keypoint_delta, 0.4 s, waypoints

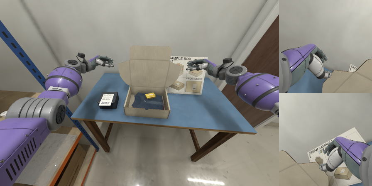R 313 256 552, -83 35 44, 41 -16 90, 42, tips 15 18 125, 21 75 126, 4 75 125, -13 76 122. L -188 256 601, 89 35 30, 26 14 -95, 42, tips 15 -18 124, 21 -75 126, 4 -76 125, -12 -76 122. Base. Head -6 41. Camera 531, 0 66 76, 100 0 0

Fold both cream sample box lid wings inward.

R445523509499499499505499507t500500500i500499500m500500500r500500500 L557522496501501496498500505t500500500i500499500m500500500r500500500 E501500
